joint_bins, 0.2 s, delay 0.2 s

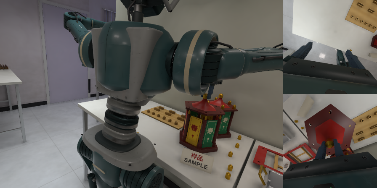R joints 102 48 -98 113 -83 88 87, 418 -190 274, 1 -1 -100, 40 92 0, 25. L joints -11 117 20 108 -62 88 -155, 379 388 381, 1 -1 -100, 0 -100 1, 110. Torso joints 490. Base. Camera -395 -333 463, 80 54 -27, 58 -81 9

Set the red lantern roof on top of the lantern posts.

124 128 126 128 124 125 128 1 128 128 128 128 128 128 128 255 128 128 128 128
